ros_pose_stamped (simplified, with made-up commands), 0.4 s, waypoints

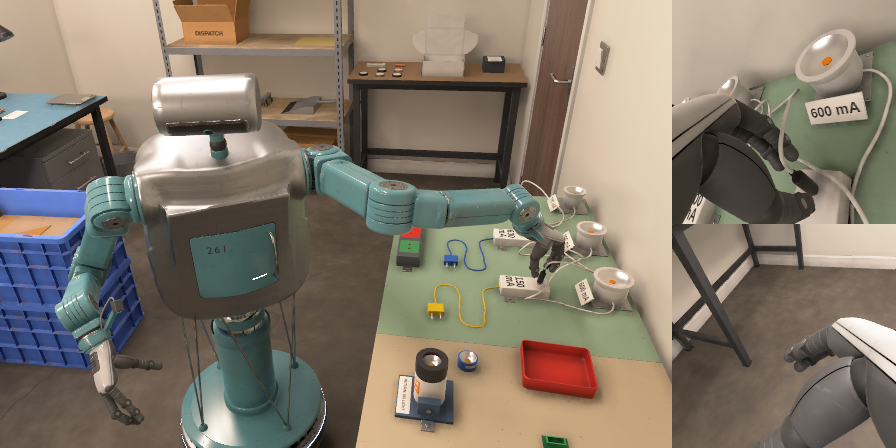R 357 -241 747, 15 72 -68, 87 -43 -26, 96, tips 15 -12 123, 21 106 124, 4 106 125. L 430 665 869, 0 1 -100, 21 -98 -1, 32, tips 15 -23 125, 23 -70 126, 7 -71 125. Base. Camera 1236 -106 1591, -82 27 -50, 33 94 -3
right_pose: {position: {x: 0.3574, y: -0.2413, z: 0.7472}, orientation: {x: -0.803, y: -0.439, z: -0.261, w: 0.306}}
right_gripper: {position: 0.0960}
right_thumb: {thumb_x: 0.0150, thumb_y: -0.0120, thumb_z: 0.1231}
right_index: {index_x: 0.0212, index_y: 0.1056, index_z: 0.1243}
right_middle: {middle_x: 0.0040, middle_y: 0.1063, middle_z: 0.1253}
left_pose: {position: {x: 0.4296, y: 0.6647, z: 0.8694}, orientation: {x: -0.994, y: -0.107, z: 0.002, w: 0.003}}
left_gripper: {position: 0.0323}
left_thumb: {thumb_x: 0.0151, thumb_y: -0.0231, thumb_z: 0.1245}
left_index: {index_x: 0.0235, index_y: -0.0700, index_z: 0.1256}
left_middle: {middle_x: 0.0068, middle_y: -0.0709, middle_z: 0.1249}
base: {forward: 0.0000, left: 0.0000, turn_left: 0.000}

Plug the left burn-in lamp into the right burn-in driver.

left_pose: {position: {x: 0.4311, y: 0.6683, z: 0.8710}, orientation: {x: -0.994, y: -0.107, z: 0.001, w: 0.003}}
left_gripper: {position: 0.0160}
left_thumb: {thumb_x: 0.0152, thumb_y: -0.0324, thumb_z: 0.1245}
left_index: {index_x: 0.0235, index_y: -0.0596, index_z: 0.1257}
left_middle: {middle_x: 0.0068, middle_y: -0.0640, middle_z: 0.1260}
